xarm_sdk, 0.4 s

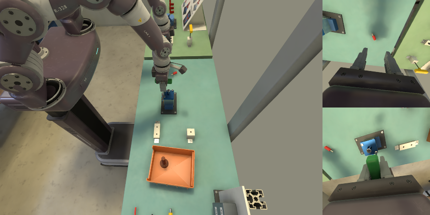R 440 -4 1027, 0 0 -100, -8 -100 1, 24. L 463 258 1048, 19 3 -98, 1 100 3, 50. Base. Camera 479 -482 1602, -7 53 -85, 100 4 -6
right.set_servo_cartesian([439.7, -4.5, 1026.8, 179.7, 0.1, -4.9])
right.set_gripper_position(213)
left.set_servo_cartesian([462.9, 257.9, 1048.4, 178.1, 10.6, 179.1])
left.set_gripper_position(453)
base.move(0.0, 0.0, 0.0)

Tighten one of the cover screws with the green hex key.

right.set_servo_cartesian([439.9, -4.5, 1021.0, 179.7, 0.1, 11.6])
right.set_gripper_position(0)
left.set_servo_cartesian([462.8, 258.0, 1048.4, 178.1, 10.6, 179.1])
base.move(0.1, 0.0, 0.0)
